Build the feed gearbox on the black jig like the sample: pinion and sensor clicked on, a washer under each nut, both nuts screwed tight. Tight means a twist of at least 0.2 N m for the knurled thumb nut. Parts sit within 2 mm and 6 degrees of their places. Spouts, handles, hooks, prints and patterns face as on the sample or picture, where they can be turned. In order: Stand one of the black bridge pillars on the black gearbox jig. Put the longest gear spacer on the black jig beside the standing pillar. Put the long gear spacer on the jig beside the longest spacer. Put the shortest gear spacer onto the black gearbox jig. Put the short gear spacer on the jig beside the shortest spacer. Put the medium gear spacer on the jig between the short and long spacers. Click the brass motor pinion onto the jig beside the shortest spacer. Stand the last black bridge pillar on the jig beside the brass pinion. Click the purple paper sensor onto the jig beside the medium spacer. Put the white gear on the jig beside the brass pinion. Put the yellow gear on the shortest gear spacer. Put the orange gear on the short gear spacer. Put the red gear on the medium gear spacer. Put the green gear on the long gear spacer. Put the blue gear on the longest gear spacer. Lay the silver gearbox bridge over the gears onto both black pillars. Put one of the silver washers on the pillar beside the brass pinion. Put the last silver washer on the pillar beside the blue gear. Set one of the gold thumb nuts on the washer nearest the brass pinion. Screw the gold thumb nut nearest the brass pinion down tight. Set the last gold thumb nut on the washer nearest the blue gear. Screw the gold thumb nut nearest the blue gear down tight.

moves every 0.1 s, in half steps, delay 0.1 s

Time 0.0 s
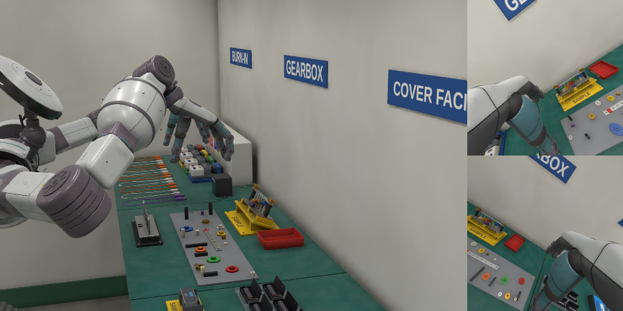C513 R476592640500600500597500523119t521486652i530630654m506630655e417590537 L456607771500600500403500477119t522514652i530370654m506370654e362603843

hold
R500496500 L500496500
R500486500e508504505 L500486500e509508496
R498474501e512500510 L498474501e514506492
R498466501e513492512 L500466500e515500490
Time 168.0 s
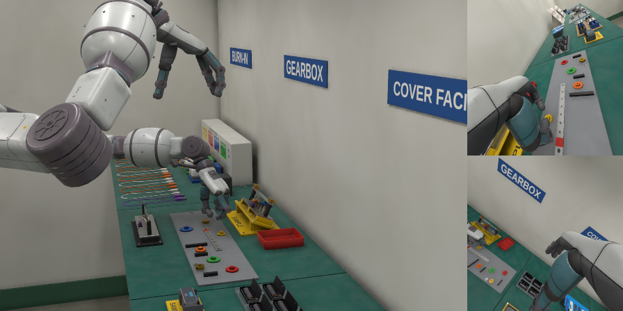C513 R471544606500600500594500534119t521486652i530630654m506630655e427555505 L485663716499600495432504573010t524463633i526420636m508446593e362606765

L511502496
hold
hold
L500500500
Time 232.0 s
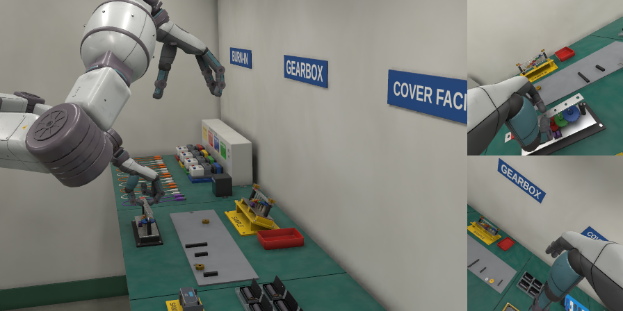C513 R471544606500600500594500534119t521486652i530630654m506630655e427555505 L423654727503600490404500474004t525460634i527428636m509444579e307577795

hold
hold
L500500500501504502500
L500500500501506502500
L499500498500508500500
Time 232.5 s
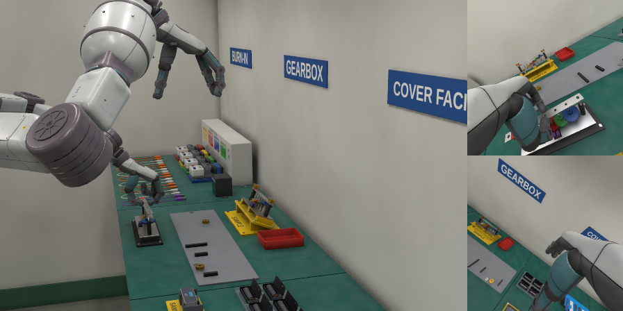C513 R471544606500600500594500534119t521486652i530630654m506630655e427555505 L423654726502600491403500475004t525460634i527428636m509444579e307577795

L499500498502508499500
hold
hold
hold
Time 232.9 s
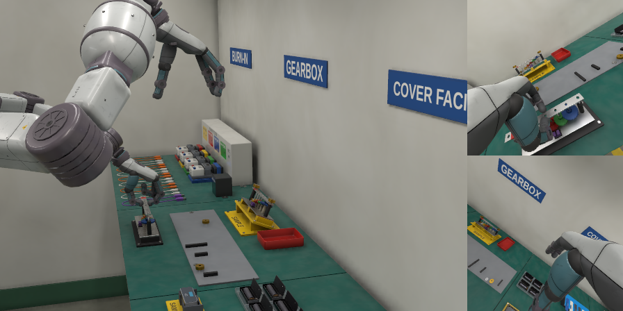C513 R471544606500600500594500534119t521486652i530630654m506630655e427555505 L423654726502600491402500479004t525460634i527428636m509444579e306577795

L501504502498502501500
L501506504498504501500
L501508502
L500508500
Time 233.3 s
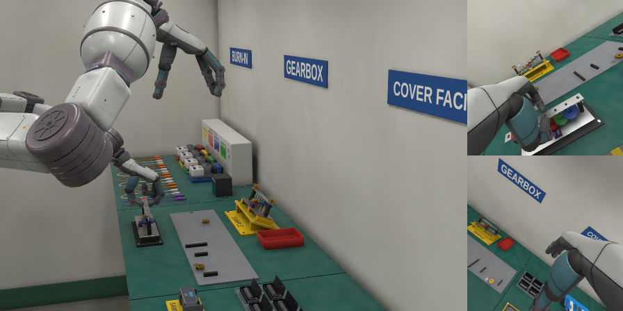C513 R471544606500600500594500534119t521486652i530630654m506630655e427555505 L423655727501600491402499481004t525460634i527428636m509444579e306577795

L500506500
L500504500
L500504500
L500506500
